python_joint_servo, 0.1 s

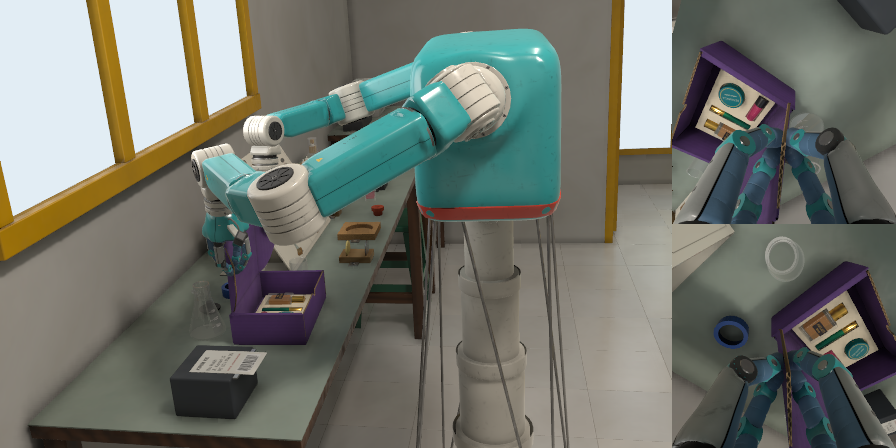R joints 65 31 -65 85 75 -81 -36, 487 -84 167, 2 16 -99, -15 98 16, 2, tips 0 -7 124, 9 0 123, 0 9 124, -7 0 123. L joints 55 46 -55 96 74 -84 -43, 480 188 178, 4 -18 -98, 15 97 -17, 3, tips 0 9 122, 8 0 123, 0 -8 123, -8 0 123. Torso joints 559. Base. Camera -6 1446 685, 20 -93 -31, -98 -19 -8
right.servo_j([1.140, 0.549, -1.130, 1.482, 1.302, -1.405, -0.624])
right.gripper.move(0.002)
right.move_thumb(0.000, -0.007, 0.124)
right.move_index(0.009, 0.000, 0.123)
right.move_middle(0.000, 0.009, 0.124)
right.move_ring(-0.007, 0.000, 0.123)
left.servo_j([0.967, 0.795, -0.955, 1.668, 1.296, -1.462, -0.758])
left.gripper.move(0.003)
left.move_thumb(0.000, 0.009, 0.122)
left.move_index(0.008, 0.000, 0.123)
left.move_middle(0.000, -0.008, 0.123)
left.move_ring(-0.008, 0.000, 0.123)
torso.move(0.559)
base.move(0.000, 0.000, 0.000)

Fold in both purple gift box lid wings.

right.servo_j([1.089, 0.567, -1.105, 1.573, 1.243, -1.371, -0.364])
right.gripper.move(0.000)
right.move_thumb(-0.001, 0.008, 0.115)
right.move_index(-0.008, -0.001, 0.112)
right.move_middle(-0.002, -0.010, 0.112)
right.move_ring(0.006, -0.001, 0.115)
left.servo_j([0.910, 0.810, -0.920, 1.750, 1.256, -1.426, -0.517])
left.gripper.move(0.000)
left.move_thumb(0.000, -0.002, 0.116)
left.move_index(-0.006, 0.001, 0.114)
left.move_middle(-0.001, 0.008, 0.113)
left.move_ring(0.007, 0.001, 0.114)
